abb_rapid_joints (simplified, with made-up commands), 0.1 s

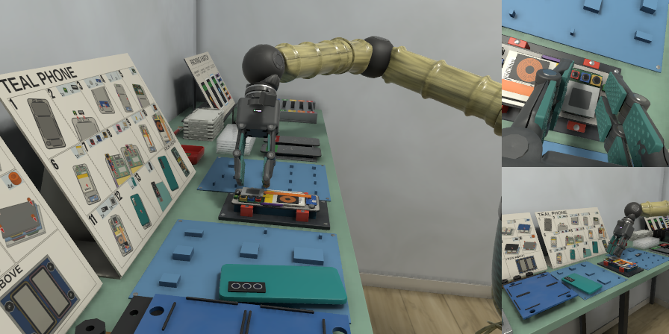R joints 104 22 86 101 -55 -59 -38, 628 212 67, -22 55 -81, 94 35 -2, 37. Torso joints 442. Camera 309 859 338, 42 -84 -34, -89 -46 4
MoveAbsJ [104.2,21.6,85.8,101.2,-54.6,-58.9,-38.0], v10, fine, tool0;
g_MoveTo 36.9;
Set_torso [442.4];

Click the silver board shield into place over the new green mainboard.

MoveAbsJ [108.6,18.1,82.8,100.4,-57.0,-61.6,-34.5], v200, fine, tool0;
g_MoveTo 22.8;
